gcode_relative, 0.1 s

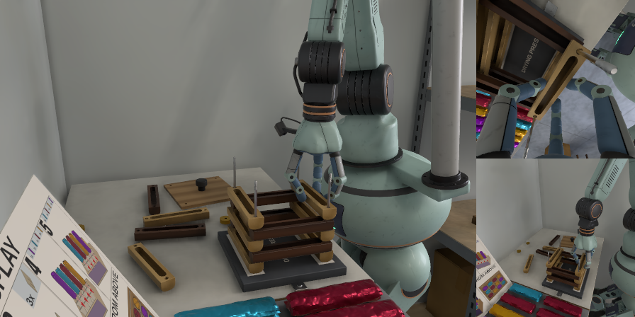R 185 196 128, -1 -1 -100, -100 1 1, 35, tips 0 -25 148, 22 14 147, -22 14 147. Base. Camera 537 885 444, -26 -92 -31, -96 27 0

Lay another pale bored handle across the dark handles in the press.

G91 G1 X0.0 Y0.0 Z0.0 A0.0 B0.0 C0.0 S32.3
M100 (thumb) 0.0 -5.2 1.4
M100 (index) 0.5 2.5 0.3
M100 (middle) -0.5 2.1 0.1
